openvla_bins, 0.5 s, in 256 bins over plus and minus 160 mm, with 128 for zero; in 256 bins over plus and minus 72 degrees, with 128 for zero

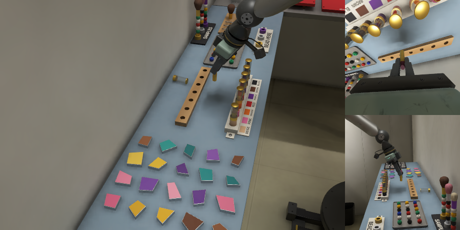R 138 -147 1076, -32 56 76, -55 55 -63, 12. Base. Camera 689, -3 -77 -64

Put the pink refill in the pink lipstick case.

163 179 57 128 128 128 0 128 128 128
